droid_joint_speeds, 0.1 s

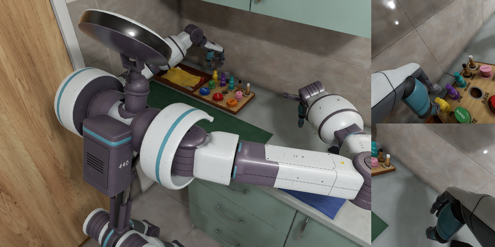R joints 102 71 -89 110 -120 56 -136, 716 -371 113, 0 0 -100, 100 7 0, 40, tips 21 28 153, 30 88 154, 6 88 155. L joints 74 30 -34 79 53 -75 -4, 898 204 126, 2 -3 -100, -88 48 -4, 19, tips 21 -30 153, 23 -86 155, 8 -54 93. Torso joints 502. Base. Camera -392 -560 1004, 59 46 -66, 58 -81 -5

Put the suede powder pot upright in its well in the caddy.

[0.00, 0.00, 0.00, 0.00, 0.00, 0.00, 0.00, 0.66, 0.000, 0.000, 0.000, 0.000, 0.000, 0.000, 0.000, 0.000, 0.000, 0.07, -0.01, -0.03, -0.10, 0.20, 0.04, -0.55, 0.82, 0.009, -0.014, 0.000, 0.008, 0.010, 0.000, 0.000, 0.000, 0.000, 0.000, 0.000, 0.000, 0.00]
